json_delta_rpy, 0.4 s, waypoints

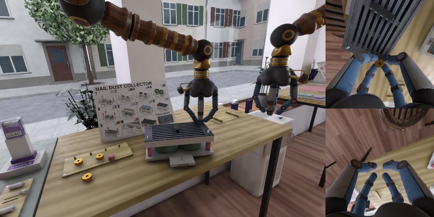R 314 -477 147, 0 0 -100, 94 33 0, 30, tips 0 -25 178, 25 0 179, 0 25 178, -25 0 179. L 481 -237 115, 0 0 -100, 69 72 0, 22, tips 0 21 178, 21 1 178, 0 -21 178, -20 0 179. Base. Camera 8 219 378, 83 -47 -31, -51 -86 -6

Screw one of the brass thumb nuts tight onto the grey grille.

{"right": {"position": {"x": -0.3, "y": 0.2, "z": 0.0}, "thumb": {"thumb_x": 0.0, "thumb_y": -0.1, "thumb_z": 0.0}, "index": {"index_x": 0.4, "index_y": -0.1, "index_z": 0.2}, "middle": {"middle_x": 0.5, "middle_y": -0.2, "middle_z": 0.0}, "ring": {"ring_x": -0.3, "ring_y": 0.1, "ring_z": 0.2}}, "left": {"position": {"x": 0.0, "y": 0.0, "z": 0.1}, "rotation": {"roll": 0.0, "pitch": 0.1, "yaw": -44.5}, "grip": 0.04, "thumb": {"thumb_x": 0.0, "thumb_y": -11.9, "thumb_z": -6.0}, "index": {"index_x": -14.4, "index_y": 1.4, "index_z": -7.4}, "middle": {"middle_x": 0.0, "middle_y": 15.9, "middle_z": -8.9}, "ring": {"ring_x": 16.7, "ring_y": -1.3, "ring_z": -8.9}}, "base": {"forward": 0.1, "left": 0.0, "turn_left": 0.0}}
